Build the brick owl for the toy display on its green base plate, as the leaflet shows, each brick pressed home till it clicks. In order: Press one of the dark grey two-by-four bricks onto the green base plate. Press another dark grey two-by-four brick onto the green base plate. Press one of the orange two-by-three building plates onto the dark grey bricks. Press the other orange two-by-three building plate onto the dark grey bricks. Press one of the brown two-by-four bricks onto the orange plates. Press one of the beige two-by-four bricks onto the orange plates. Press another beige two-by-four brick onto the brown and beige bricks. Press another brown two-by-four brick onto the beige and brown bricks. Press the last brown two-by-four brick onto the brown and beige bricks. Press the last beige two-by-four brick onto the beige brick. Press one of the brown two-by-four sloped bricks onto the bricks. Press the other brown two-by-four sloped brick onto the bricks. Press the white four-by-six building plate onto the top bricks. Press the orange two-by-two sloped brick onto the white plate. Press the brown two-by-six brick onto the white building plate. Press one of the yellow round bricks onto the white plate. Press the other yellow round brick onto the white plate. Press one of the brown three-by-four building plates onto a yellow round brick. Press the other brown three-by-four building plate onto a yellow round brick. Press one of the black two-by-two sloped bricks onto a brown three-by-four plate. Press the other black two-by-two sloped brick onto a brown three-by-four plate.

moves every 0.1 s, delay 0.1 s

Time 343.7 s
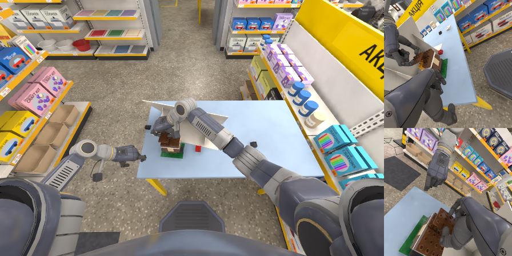C556 R467654337500600500400500507020t517523607i517570608m507545564r490543556l478542551e552618291 L431670308500600500406500465034t515487610i515420610m506457574r490460566l479461559e390604229 E500556

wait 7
R501498499
hold
hold
hold
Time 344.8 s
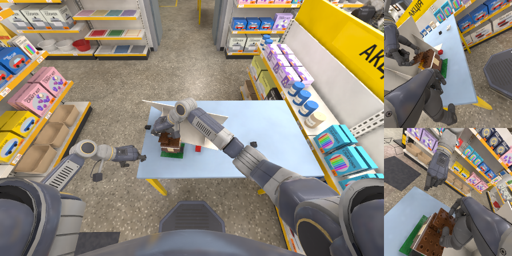C556 R467654337500600500400500507020t517523607i517570608m507545564r490543556l478542551e552618291 L431670308500600500406500465034t515487610i515420610m506457574r490460566l479461559e390604229 E500556

R500506499
R500513499500499500500
R501515499
R502512499
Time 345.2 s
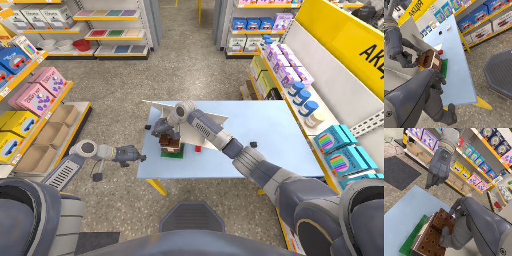C556 R466658337500600500400500506020t517523607i517570608m507545564r490543556l478542551e551619290 L431670308500600500406500465034t515487610i515420610m506457574r490460566l479461559e390604229 E500556

R503507498
R504503499
R503501499
R502502499
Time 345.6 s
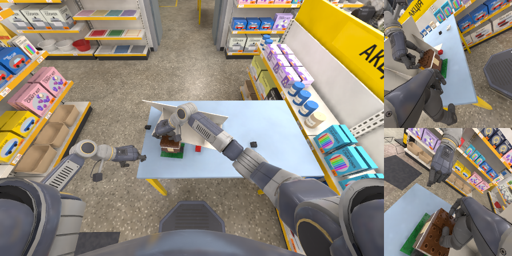C556 R467660337500600500400500506020t517523607i517570608m507545564r490543556l478542551e552619289 L431670308500600500406500465034t515487610i515420610m506457574r490460566l479461559e390604229 E500556

R502501500
Rt501506498i501493498
R501501499t501507498i501492498
R501501497i501491497m500500499
R501503498t501509498
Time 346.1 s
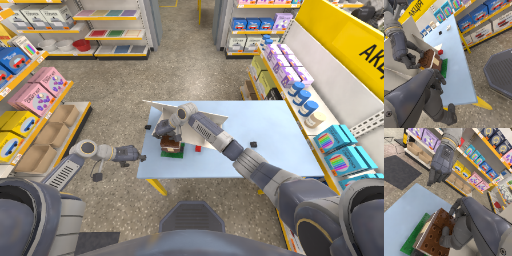C556 R467660337500600500400500506020t517523607i517570608m507545563r490543556l478542551e552620289 L431670308500600500406500465034t515487610i515420610m506457574r490460566l479461559e390604229 E500556

R502506499500500499500t501510497i502490496
R502509499
R502513499
R503515499499500499500
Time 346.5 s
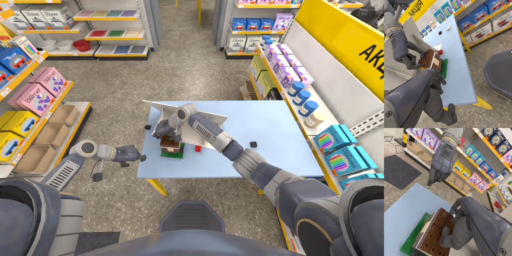C556 R467661338500600500400500506020t517523606i517570606m507545563r490543556l478542551e551620290 L431670308500600500406500465034t515487610i515420610m506457574r490460566l479461559e390604230 E500556

R503517498
R503517498499500498500
R503517498
hold
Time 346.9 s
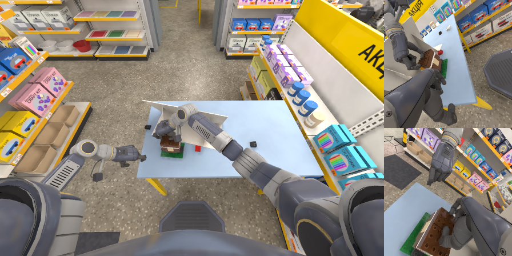C556 R467661338500600500400500506020t517523605i517571606m507545563r490543556l478542551e551620290 L431670309500600500406500465034t515487610i515420610m506457574r490460566l479461559e389604230 E500556

L500500501
Rt500508499i501492499
R502513498t500503500i500497500
R502509498t500499500i500501500
R500504498500500500500t500498500i500502500
R498501498
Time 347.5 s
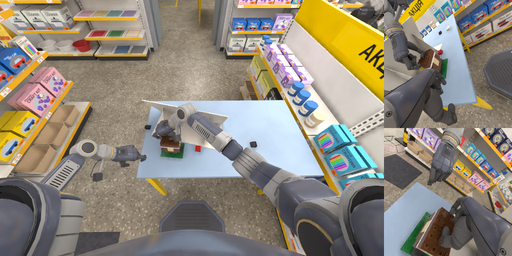C556 R467661337501600500400501506021t517522605i517571605m507545563r490543556l478542551e551619290 L431670308500600500406500465034t515487610i515420610m506457574r490460566l479461559e390604229 E500556

R499499498500500501500
R500499498t500499500i500501501
R501495498
R502492499t500497501i500498502m500498512r500497510l501497508
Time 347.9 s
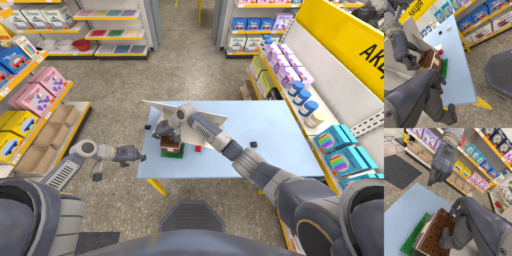C556 R467661337500600500400501506023t517521605i517573606m507545563r490543556l478542551e551620289 L431670308500600500406500465034t515487610i515420610m506457574r490460566l479461559e390604229 E500556

R502493500t499497501i500490502
Rt500501501i500498501m500499509r500498507
R501500499i500499500r500500502
R501501499t501511500i500497500r500500501l500500501
